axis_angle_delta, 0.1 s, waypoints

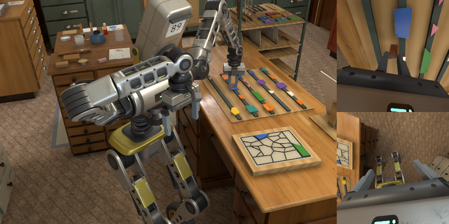R 318 -126 352, 0 0 -100, 0 -100 0, 110. L -32 602 72, 0 0 -100, 74 67 0, 24. Base. Camera 925 -707 931, -64 55 -54, 68 73 -5

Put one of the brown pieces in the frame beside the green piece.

right position: 0.0 0.1 0.0
left position: 9.2 -0.2 0.0; rotation: 0.00 0.01 -1.00 15.0; gripper: 2.1
base: 0.1 0.0 0.0
